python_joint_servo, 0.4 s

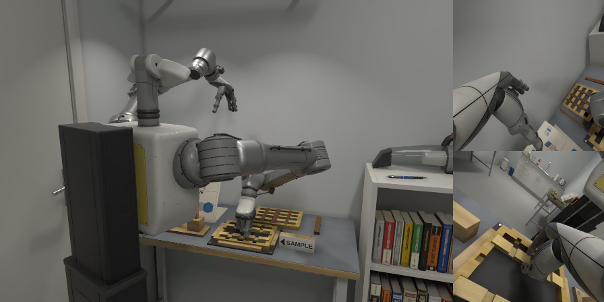R joints 80 31 -101 86 -64 88 42, 435 -73 29, -4 -1 -100, -93 -36 4, 7, tips 16 35 134, 17 67 135, 7 49 68, -11 47 60. L joints 99 65 -53 122 86 -100 78, 571 154 501, 0 0 -100, -100 0 0, 104, tips 9 10 133, 25 -112 135, 6 -113 135, -11 -113 131. Torso joints 693. Base. Camera -499 -770 602, 74 64 -20, 65 -76 -1
right.servo_j([1.399, 0.538, -1.755, 1.492, -1.112, 1.529, 0.736])
right.gripper.move(0.007)
right.move_thumb(0.016, 0.035, 0.134)
right.move_index(0.017, 0.067, 0.135)
right.move_middle(0.007, 0.049, 0.068)
right.move_ring(-0.011, 0.047, 0.060)
left.servo_j([1.736, 1.133, -0.917, 2.125, 1.510, -1.745, 1.362])
left.gripper.move(0.104)
left.move_thumb(0.009, 0.010, 0.133)
left.move_index(0.025, -0.112, 0.135)
left.move_middle(0.006, -0.113, 0.135)
left.move_ring(-0.011, -0.113, 0.131)
torso.move(0.693)
base.move(0.000, 0.000, 0.000)

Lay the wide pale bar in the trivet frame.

right.servo_j([1.388, 0.541, -1.754, 1.485, -1.115, 1.522, 0.717])
right.gripper.move(0.000)
right.move_thumb(0.017, 0.049, 0.129)
right.move_index(0.019, 0.053, 0.130)
right.move_ring(-0.011, 0.046, 0.061)
left.servo_j([1.736, 1.132, -0.917, 2.123, 1.509, -1.745, 1.361])
